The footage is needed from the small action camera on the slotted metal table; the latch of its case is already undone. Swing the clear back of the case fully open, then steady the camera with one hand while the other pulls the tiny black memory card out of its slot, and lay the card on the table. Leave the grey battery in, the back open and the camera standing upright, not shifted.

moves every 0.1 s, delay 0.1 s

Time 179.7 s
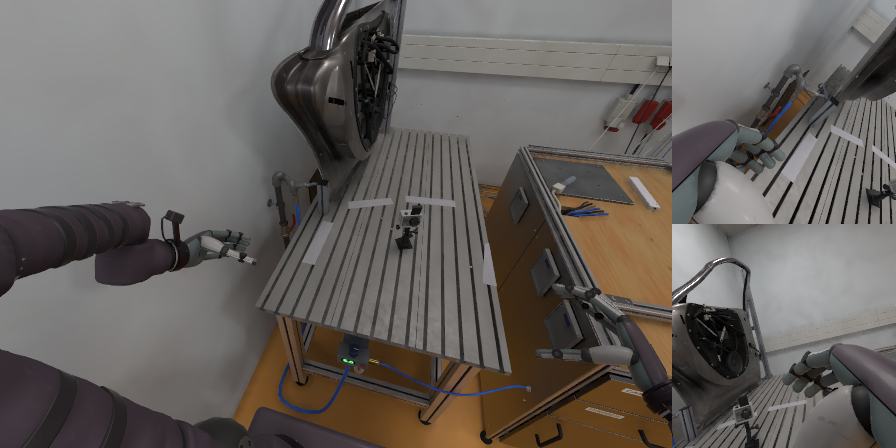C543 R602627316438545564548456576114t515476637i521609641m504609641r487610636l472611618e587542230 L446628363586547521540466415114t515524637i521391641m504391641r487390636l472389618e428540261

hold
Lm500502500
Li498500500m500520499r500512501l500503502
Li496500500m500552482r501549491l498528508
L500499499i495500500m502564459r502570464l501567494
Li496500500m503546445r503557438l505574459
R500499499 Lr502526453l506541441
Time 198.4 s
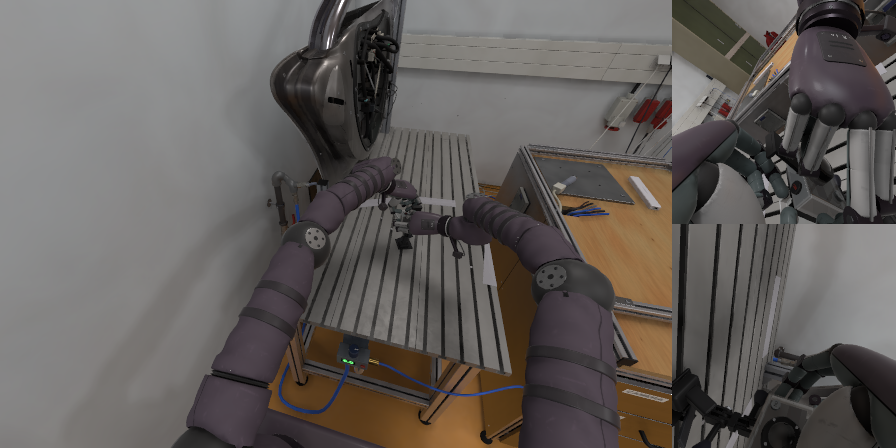C543 R568667432491550586401500489067t515502640i524583640m506583641r491534562l477534556e592594310 L562662439517595525403520488000t516470622i517445623m507465580r491468570l478468563e487604343

hold
L499499498
Lt501500500
hold
hold
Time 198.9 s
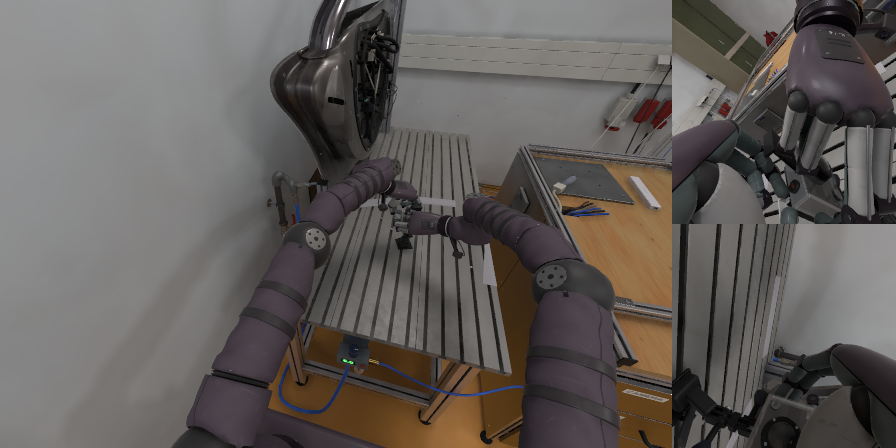C543 R568667432491550586401500489067t515502640i524583640m506583641r491534562l477534556e592594310 L562662439517595525403520488000t517471622i517445623m507465580r491468570l478468563e487604343

hold
hold
L500498498t500495500i500505501
hold
Lt499500500i501505500
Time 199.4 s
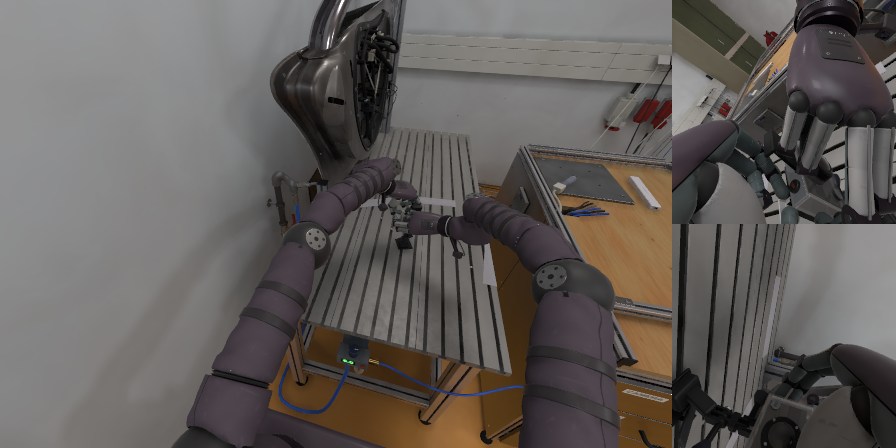C543 R568667432491550586401500489067t516501640i524583640m506583641r491534562l477534556e592594310 L562662439516595525403520488000t517470622i517448624m507465580r491468570l478468563e487604343

R499499499 Lt500501499i501501499
L500499497t500496497i501505496m500500499r500500499l500500499
Lt501488495i502511493m500500496r500500496l500500497
Lt502481492i503516490
Lt502484493i503514491m500500496r500500496l500499497
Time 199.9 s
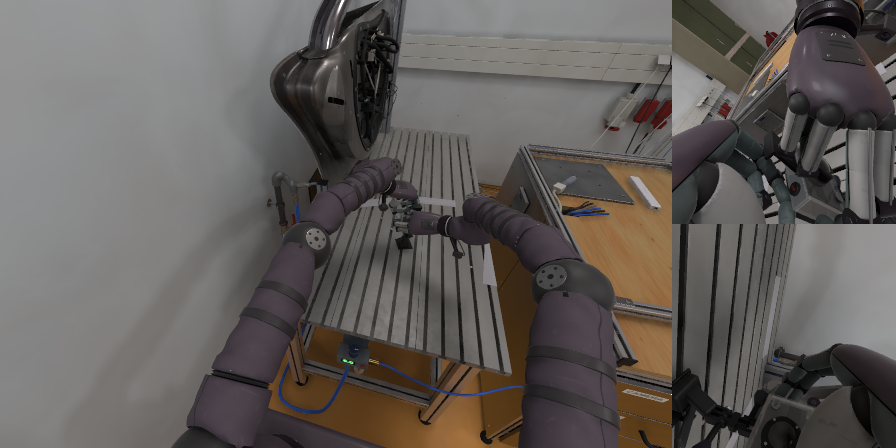C543 R568667432491550586401500489067t516502640i524584640m506583641r491534562l477534556e592594310 L562662439517595525403520488000t517466620i518454620m507465577r491468567l478468560e487604343

Lt502483492i503516490m500500496r500499496l500499497
Lt502482491m500500496l500499497
L499500498i504516489m500500496r500499497l500499497
Li503517489m500500496r500499497l500499497
Lt502484493i503515491m500500496r500499497l500499497
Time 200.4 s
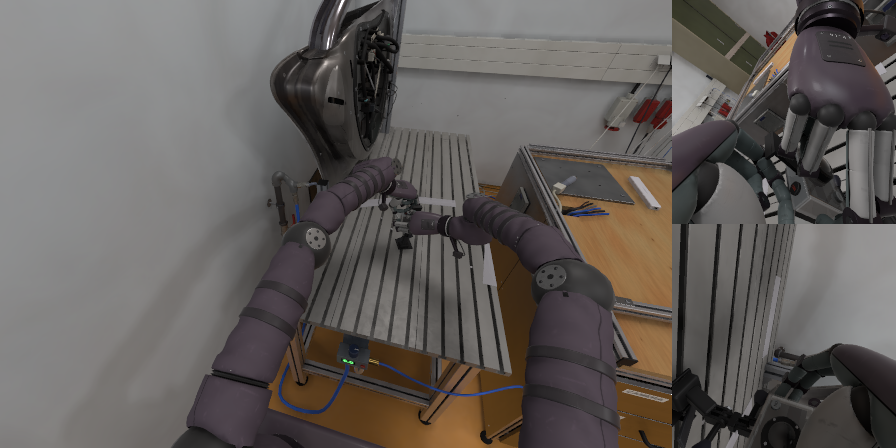C543 R568667432491550586401500489067t516502640i524584640m506583641r491534562l477534556e592594310 L562662439517595525403520488000t517464620i518455621m507465570r491466561l478466555e487604343

Lt502482492i503516489m500499497r500499497l500499497
Lr500499498
L499499498t502482491i503517488m500498499r499498498l499499499
L499498498m500498499
L500496498
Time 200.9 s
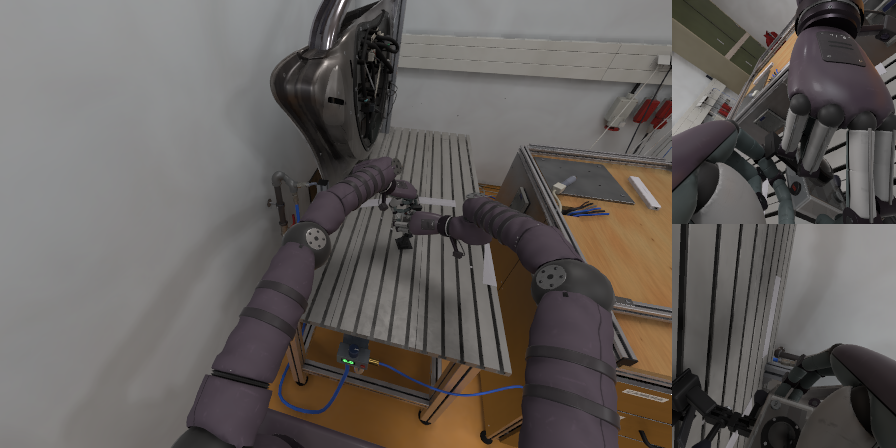C543 R568667433491550586401500489067t516502640i524584640m507583641r491534562l477534556e592594310 L562662439517595525403520488000t517464621i518455622m507463567r491464558l477465552e487604343

L500495498t502484492i503516490m500499499
L500494498t502488495i502512493m500499498r500499499l500499499
Lt502489495i502511494m500500499
Lt502487494i503512492
Lt502485493i503514491r500500501
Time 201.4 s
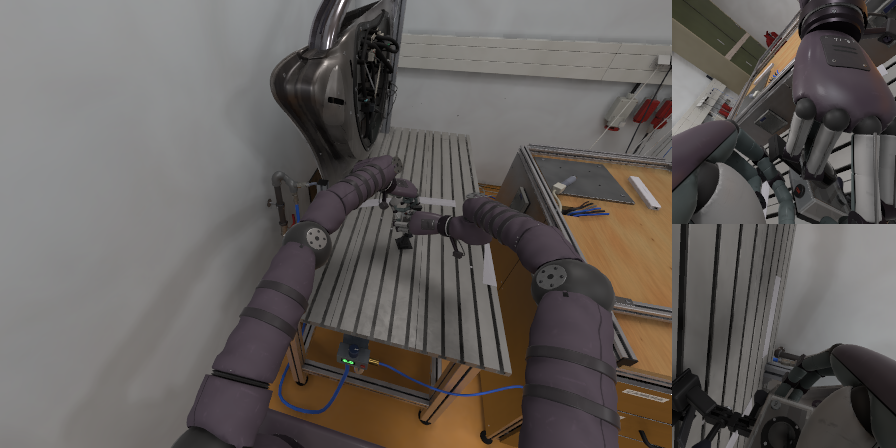C543 R568667432491550586401500489067t516502640i524584640m507583641r491534562l477534556e592594310 L562661439517595525403520488000t517465621i518455622m507462565r490463557l477464551e487604343

Lt502483491i503516489l500501501
Lt503481490i504518487m500500501
Li504517488r500501500
Lt501487494i502511492m500501504r501502503l501501502
Lt500499498i500499498m500503506r500502506l501502505
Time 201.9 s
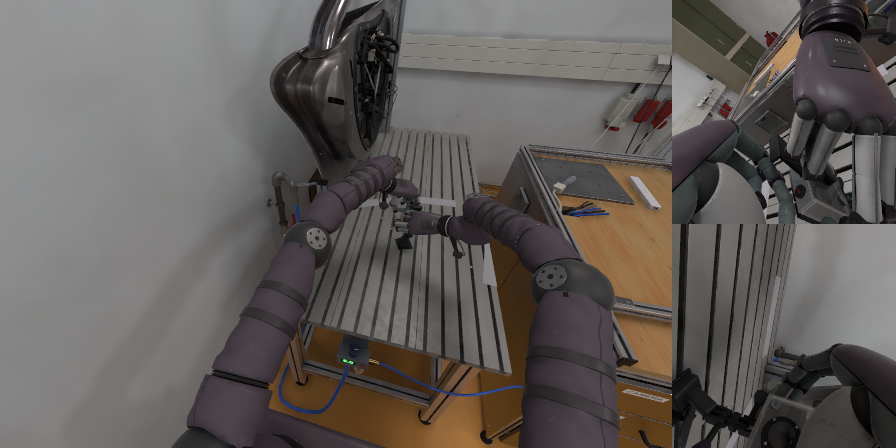C543 R568667432491550586401500489067t516502640i524584640m507583641r491534562l477534556e592594310 L562660439517595525403520488000t517464621i518455622m507462566r490464558l477465552e487604343

Lt500507501i499490501m499502513r501503510l501503509
Lt500508501i499489502r500503509l500503507
Lt500506501i499492502l500501505
Lm500500502
L499499498500500501500r500500501
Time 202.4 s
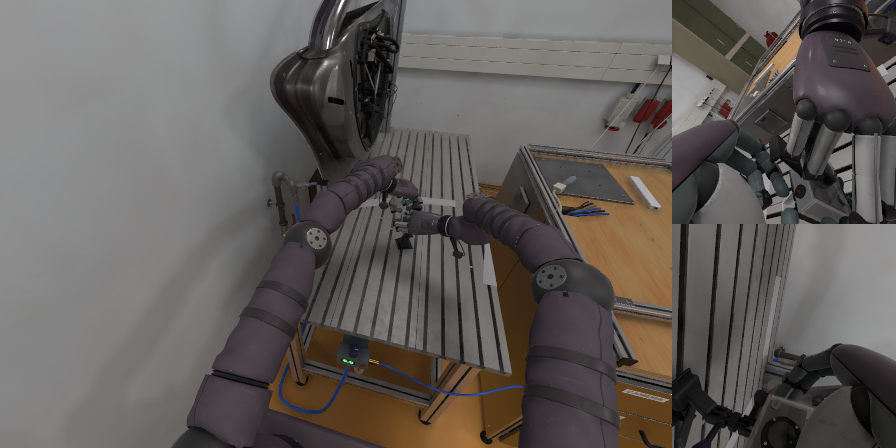C543 R568667432491550586401500489067t516502640i524584640m507583641r491534562l477534556e592594310 L562661439517595525403520488002t517472622i517444623m506465579r491468570l478468562e487604343

L500498498500499503500
L503497498499499505500t500499500e524516495
L502500498498498507500
L500505497497498507500e525525494
L496506497497497506500e512519499
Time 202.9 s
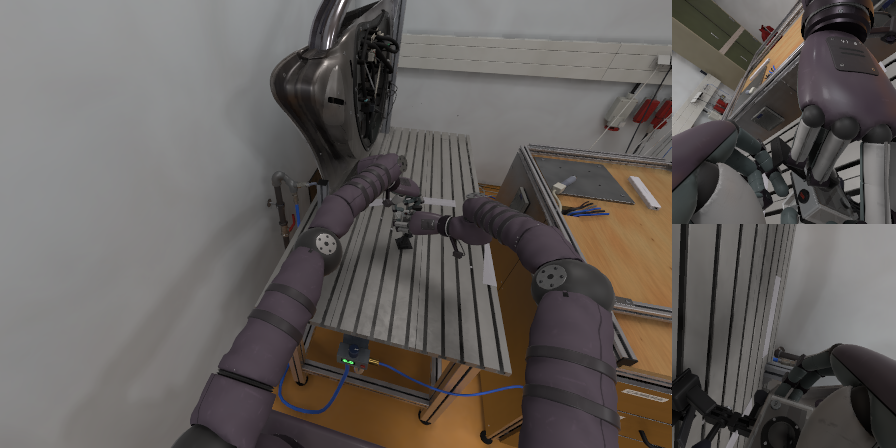C543 R568667432491550586401500489067t516502640i524584640m507583641r491534562l477534556e592594310 L563661439510597523402514486002t517471622i517444623m507465580r491468570l478468563e495609341

L496503498e502513501
L495501500e501509500
L498500499e496506502
L498501498e488504505
Le486503506
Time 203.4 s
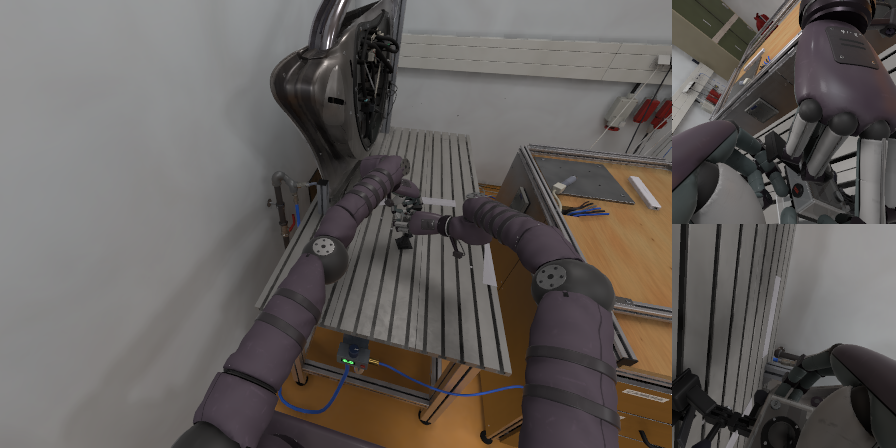C543 R568667432491550586401500489067t516502640i524584640m507583641r491534562l477534556e592594310 L562662440507597522402510484002t516471622i517444623m507465580r491468570l478468563e495612342

hold
hold
hold
hold
hold
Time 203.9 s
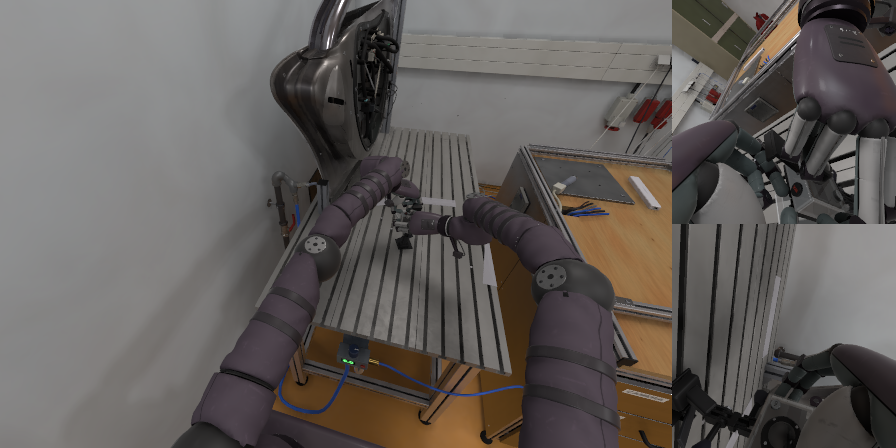C543 R568667432491550586401500489067t516502640i524584640m507583641r491534562l477534556e592594310 L562662440507597522402510484002t516471622i517444623m507465580r491468570l478468563e492613343

hold
hold
L498499496
hold
hold
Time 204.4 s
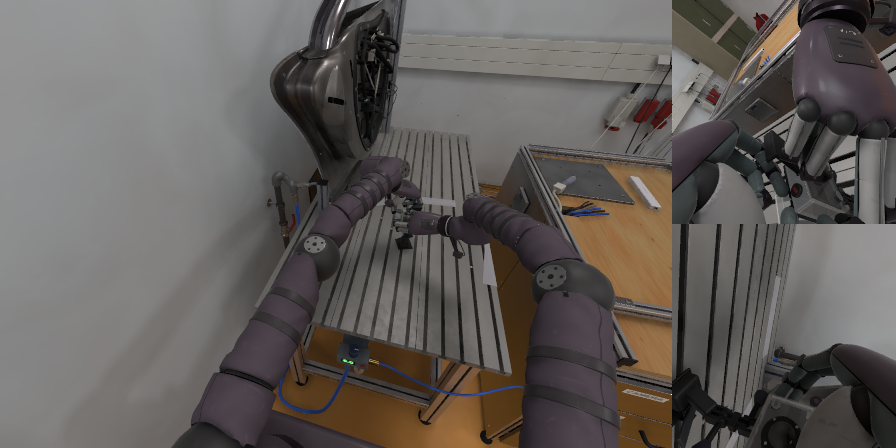C543 R568667432491550586401500489067t516502640i524584640m507583641r491534562l477534556e592594310 L562662439507597522402510484002t516471622i517444623m507465580r491468570l478468563e491612343

hold
hold
hold
Rt500504500i499498500m500497499 L499499497
L500499497t500496500i500504500
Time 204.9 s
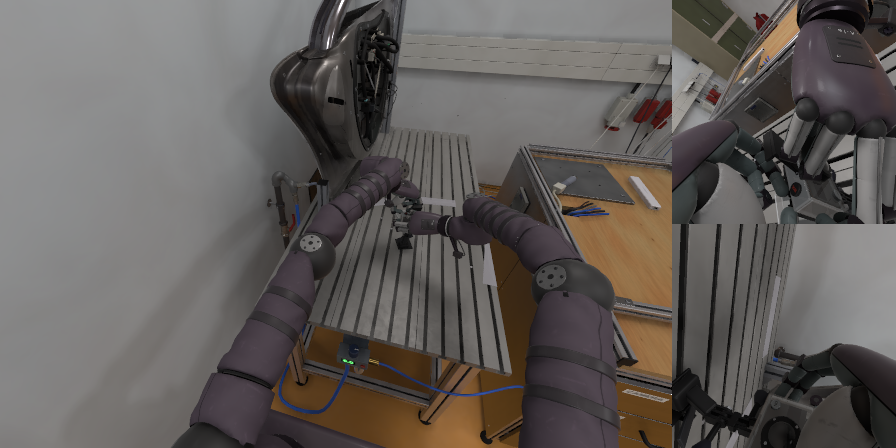C543 R568667432491550586401500489067t516502640i524584640m507583641r491534562l477534556e592594310 L562662439507597522402510484002t516471622i517444623m507465580r491468570l478468563e489612343

hold
Li500504500
Rt501505500l500500499 Lt501499500i501504499
Lt501499500i501504499
Rr500501499 Lt500499500i500504500
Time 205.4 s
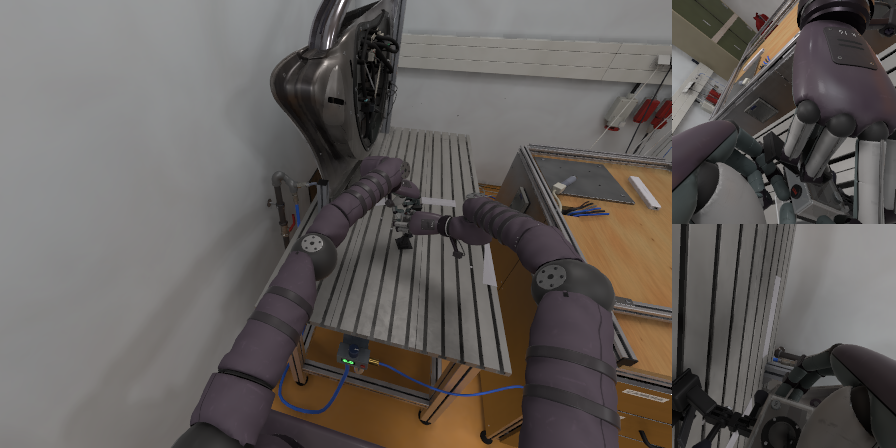C543 R568667432491550586401500489067t515502640i523584641m507583641r491534562l477534556e592594310 L562662439507597522402510484000t517467622i517449623m507465580r491468570l478468563e490612343

Lt500501499i500500499
Lt500494497i501506496m500500498r500500498l500500498
Lt502487494i503512491m500500496r500500496l500500497
Lt502482492i503516489m500500496l500500497
Lt502483492m500500496r500500496l500499497
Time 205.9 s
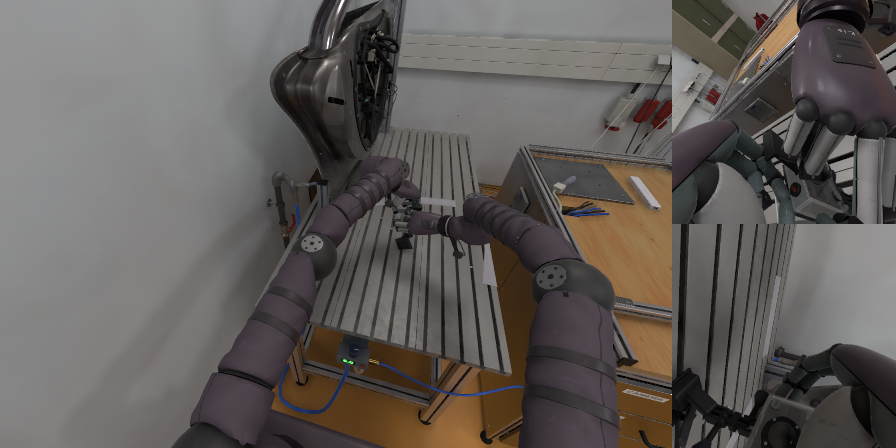C543 R568667432491550586401500489067t516502640i523584641m507583640r491535561l477534555e592594310 L562662439507597522402510484000t517464620i518453620m507465576r491468567l478468560e490612343

Li503515491m500500496r500499496l500499497
Li503515490m500500496l500499497
Li503516490m500500496r500499497l500499497
Lt502483492m500500496r500499497l500499497
L499499497m500499496r500499497l500499497
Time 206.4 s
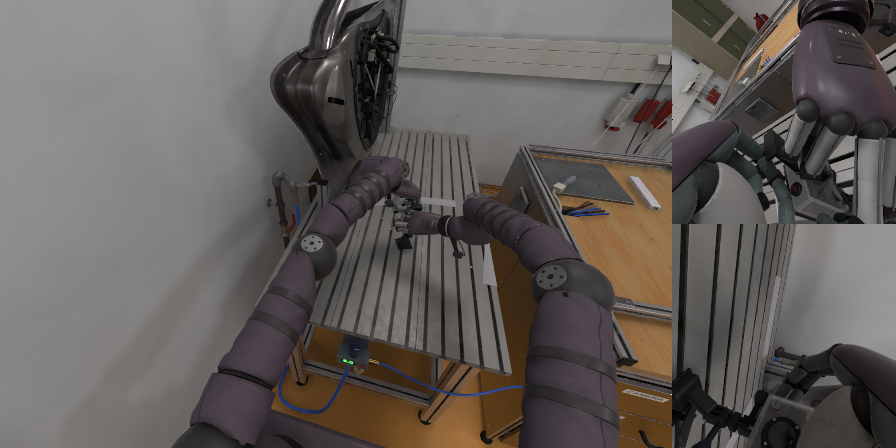C543 R568667432491550586401500489067t516502640i523584641m507583640r491535561l477534555e592594310 L562662439507597522402510484000t517464620i518454621m507465570r491467562l478466555e490612343

L499497497i503517489r500499497
L499496497m500498498r500499498l499499498
L499494497t502482491r500498498l499499499
L498494497i503517488
hold
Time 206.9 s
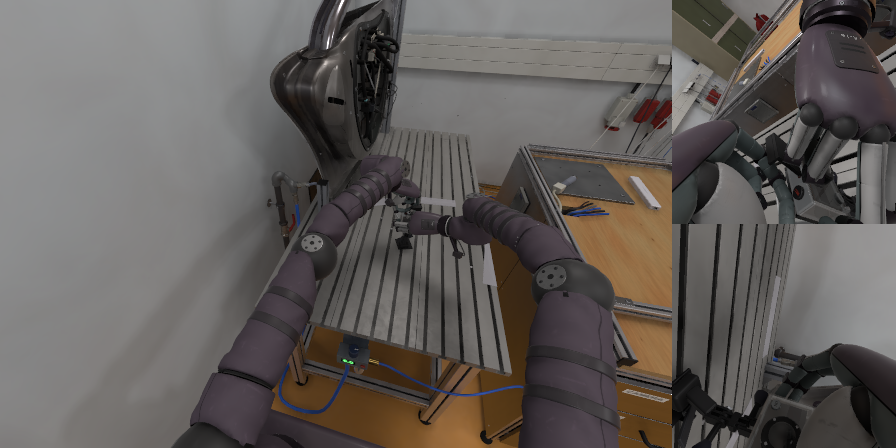C543 R568667432491550586401500489067t516502640i523584641m507583640r491535561l477534555e592594310 L562661439507597522402510484000t517464621i518454622m507463566r491464558l477465552e490612343

hold
L498499498
hold
hold
Lt502484492i503515490m500499498r500499499l500499499
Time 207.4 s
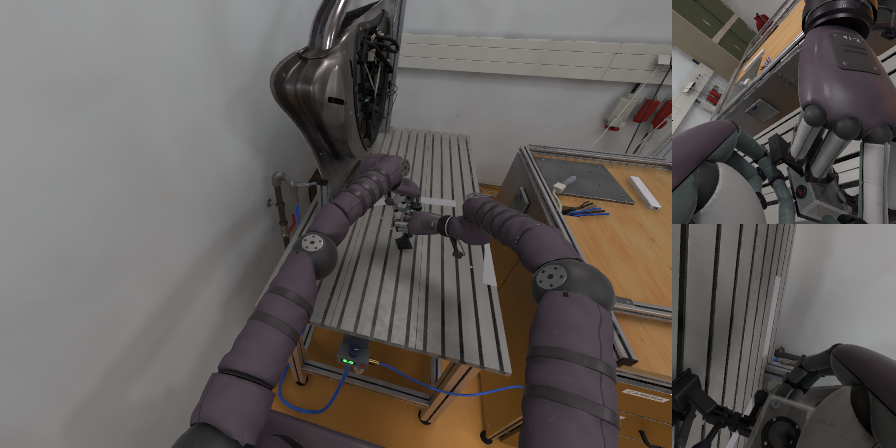C543 R568667432491550586401500489067t516502640i523584641m507583640r491535561l477534555e592594310 L562661439507597522402510484000t517464621i518454622m507463566r491464557l477465552e490611343

Lt502487493i503513491m500499497r500499498l500499498
Lt501492495i502507494m500501501r500501501l500501501
Lt500501499i500497499m500501506r500504507l501502505
Lt499507500i498491501m500504512r500506510l501502508
Lt499508501i496490502m500502512r500503510l500502506
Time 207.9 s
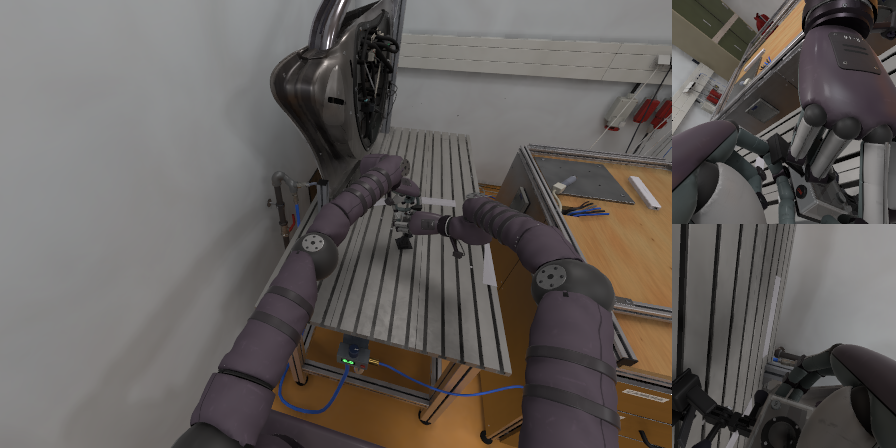C543 R568667432491550586401500489067t516502640i523584641m507583640r491535561l477534555e592594310 L562661439507597522402510484000t517465620i520452621m507464569r491466561l477466555e491612343

Li498494502m500501509r500500507l500501506
Lt500502501r500499504l500502504
L498500497t500499500
L498501497
L498503497t500499500
